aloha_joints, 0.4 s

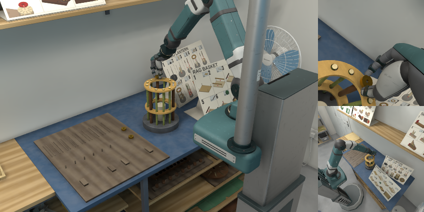R joints 8 29 108 6 0, 637 -66 1099, 0 0 -100, 99 -14 0, 9, tips 10 30 125, 20 64 125, 7 44 70. Torso joints 778. Base. Camera -541 906 1764, 67 -56 -48, -65 -76 -2
[0.140, 0.504, 1.882, 0.111, -0.003, 0.09, 0.010, 0.030, 0.125, 0.020, 0.064, 0.125, 0.007, 0.044, 0.070, 0.778, 0.000, 0.000, 0.000]

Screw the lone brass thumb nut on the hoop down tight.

[0.140, 0.503, 1.883, 0.112, -0.003, 0.14, 0.016, 0.026, 0.125, 0.015, 0.069, 0.126, 0.007, 0.044, 0.069, 0.778, 0.000, 0.000, 0.000]
